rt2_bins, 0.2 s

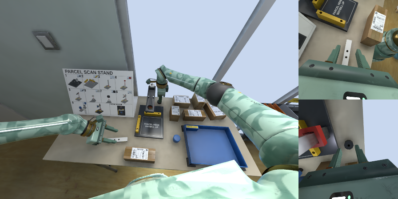R 579 -186 58, 0 -1 -100, 97 -24 1, 41. L 362 125 67, -8 -64 -76, -99 13 0, 49. Base. Head -12 49. Camera 135 -16 592, 64 -13 -76, -20 -98 0

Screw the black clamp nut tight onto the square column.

0 128 127 121 130 128 130 159 128 128 128 128 128 128 142 128 128 128 128 128
